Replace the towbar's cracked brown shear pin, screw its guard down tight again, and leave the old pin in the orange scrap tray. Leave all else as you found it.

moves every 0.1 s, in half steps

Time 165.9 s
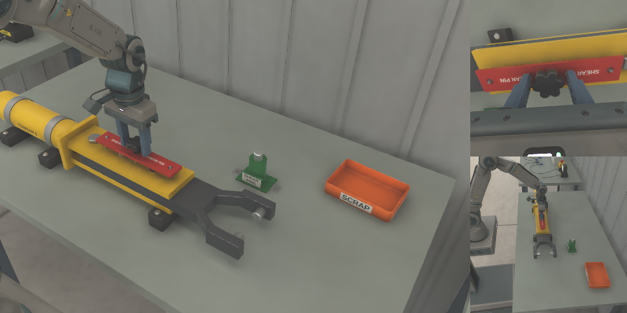C539 R449658447500600500424500564053e421547381

R502500499500614500500
R500500500500614500500
R499500498501614502500
R502502499501614502500
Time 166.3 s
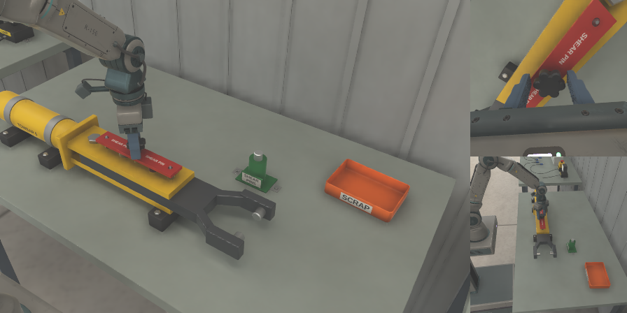C539 R450658447500600500494500600053e417548382

R500502500500614500500
R500500500500614500500
R500498500501614502500
R502500499501616502500
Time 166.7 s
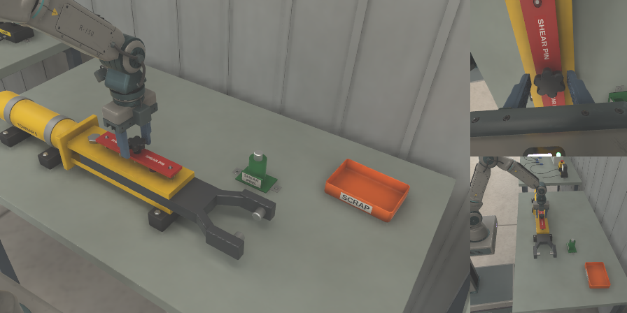C539 R450658447500600500567500574053e412548384

R500502500500616500500
R500502500498614501500
R500500500500590500500
R502498499500548500500
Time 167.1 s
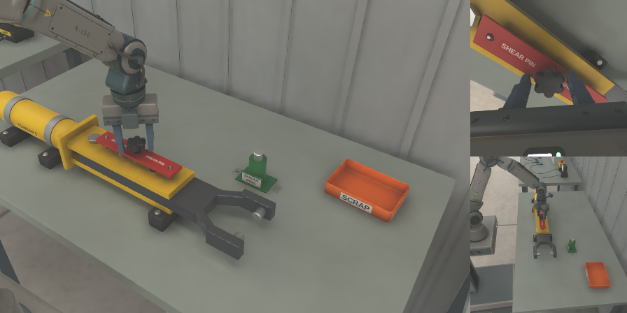C539 R450658447500600500600500507053e408550387

hold
hold
R501500502500498500460
R500500500500498500460
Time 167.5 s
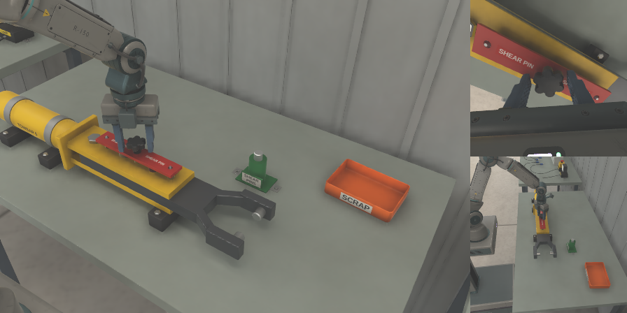C539 R450658447500600500600500501048e407550387

R500500500500500500460
R500500500500500500490
R500500500500476500490
R500500500500432500490
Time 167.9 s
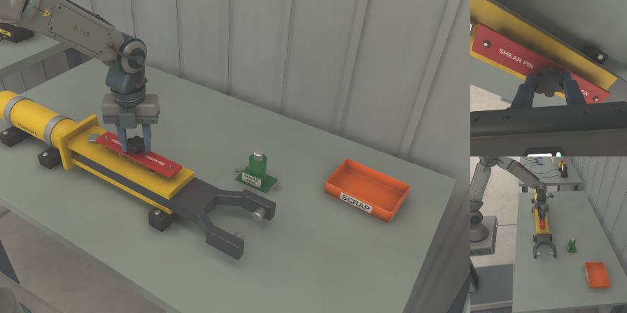C539 R450658447500600500600500507039e408550387

R500500500500400500500
R497500500500388500500
R497500500500386500500
R497500500500384500500
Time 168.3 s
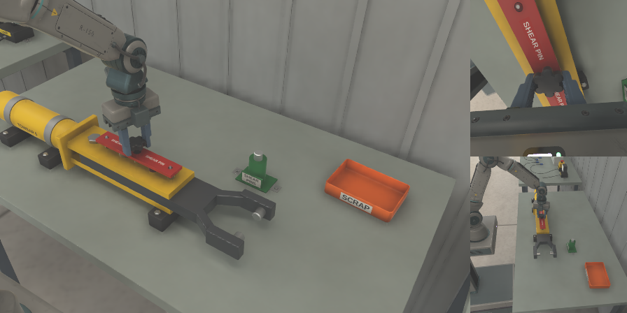C539 R450658447500600500569500572039e413548385

R497500500500384500500
R496498498502386499500
R496498498502386499500
R496498498500384497500
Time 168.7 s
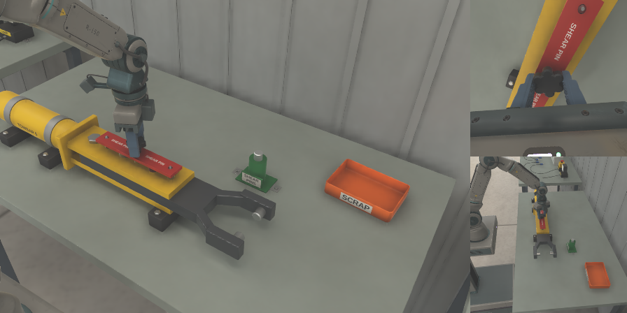C539 R450658448500600500496500600039e417548383

R496498498500384497500
R495498497500386500500
R496498495500386500500
R496498495500384500500
